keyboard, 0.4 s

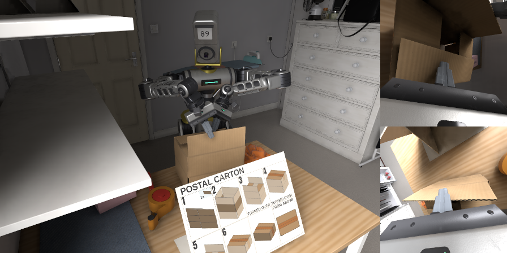R 71 455 851, 41 91 -9, -88 38 -29, 0. L 95 520 1005, -35 71 -61, -82 -55 -17, 0. Base. Camera 1495, -1 44 90, 100 2 0

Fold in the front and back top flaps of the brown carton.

R> a11 f14 w33 L> a4 w3 k9 q5 l12
